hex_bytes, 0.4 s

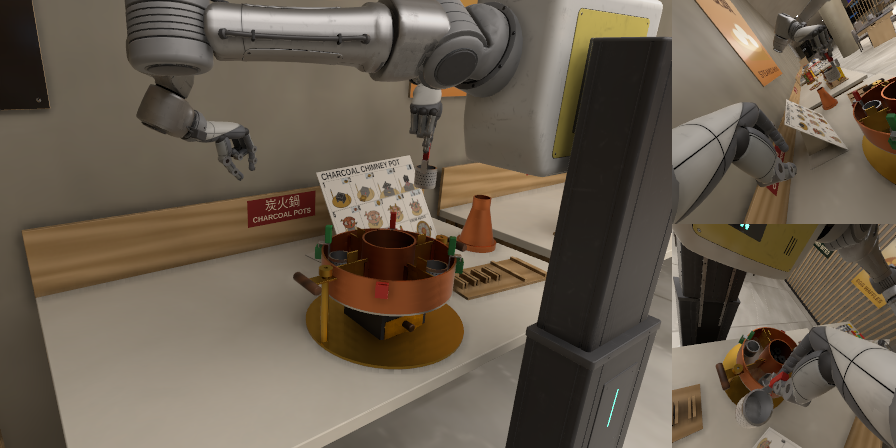R 226 203 1138, 0 100 0, -33 0 -94, 0, tips 17 40 134, 17 63 135, 7 48 68, -11 46 60. L -199 255 1057, 27 91 31, -60 42 -69, 10, tips 15 -32 135, 17 -69 135, 7 -47 80, -11 -44 71. Base. Camera 577, 1 34 94, 100 -3 0

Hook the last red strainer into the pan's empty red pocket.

7EC8207FE80A7FF800FFE8008008008008008008008008008008008007FA8247FB8087FC802E7C800800800800800800800800800800800800514C5F800
